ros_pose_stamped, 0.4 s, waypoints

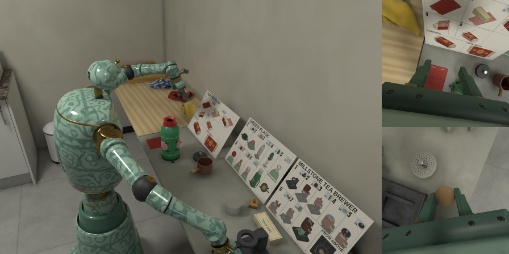R 400 -783 830, 23 -36 -90, -84 -54 1, 36. L 613 272 1073, 37 2 -93, 6 -100 0, 58. Base. Camera -28 -1382 1908, 33 79 -51, 92 -38 1
right_pose: {position: {x: 0.3997, y: -0.7830, z: 0.8301}, orientation: {x: 0.857, y: -0.468, z: 0.190, w: 0.107}}
right_gripper: {position: 0.0358}
left_pose: {position: {x: 0.6126, y: 0.2718, z: 1.0727}, orientation: {x: -0.982, y: -0.028, z: -0.186, w: 0.007}}
left_gripper: {position: 0.0580}
base: {forward: 0.0000, left: 0.0000, turn_left: 0.000}

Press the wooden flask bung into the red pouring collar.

right_pose: {position: {x: 0.4054, y: -0.7132, z: 0.8964}, orientation: {x: 0.895, y: -0.390, z: 0.199, w: 0.087}}
right_gripper: {position: 0.0262}
left_pose: {position: {x: 0.6123, y: 0.2721, z: 1.0728}, orientation: {x: -0.982, y: -0.028, z: -0.187, w: 0.006}}
base: {forward: 0.0000, left: -0.0001, turn_left: 0.000}
